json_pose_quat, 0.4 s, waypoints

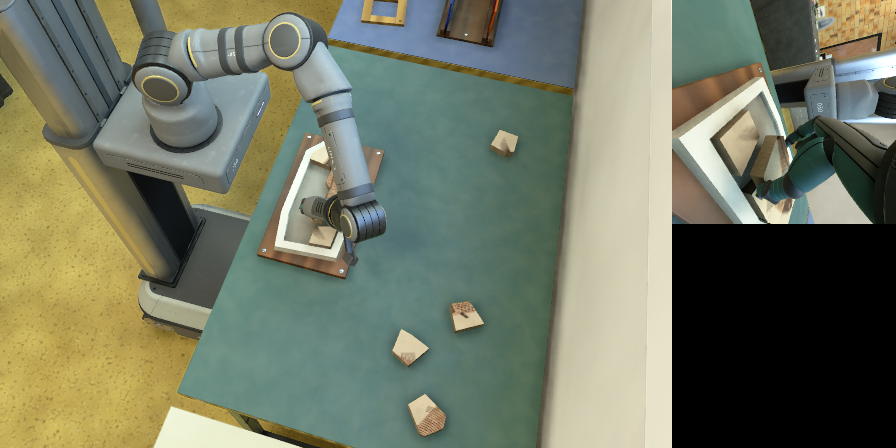R 379 -81 60, 3 53 -85, -100 7 1, 38, tips 13 4 105, 12 71 106, 5 38 53. Base. Camera 559 -627 1025, -13 47 -87, 96 27 0
{"arm": {"position": [0.379, -0.081, 0.060], "rotation": [0.198, -0.656, 0.703, 0.191], "gripper": 0.038, "thumb": [0.013, 0.004, 0.105], "index": [0.012, 0.071, 0.106], "middle": [0.005, 0.038, 0.053]}, "base": [0.000, 0.000, 0.000]}

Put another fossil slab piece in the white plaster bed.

{"arm": {"position": [0.380, -0.082, 0.050], "rotation": [0.191, -0.654, 0.707, 0.189], "gripper": 0.023, "thumb": [0.014, 0.024, 0.103], "index": [0.014, 0.051, 0.104]}}
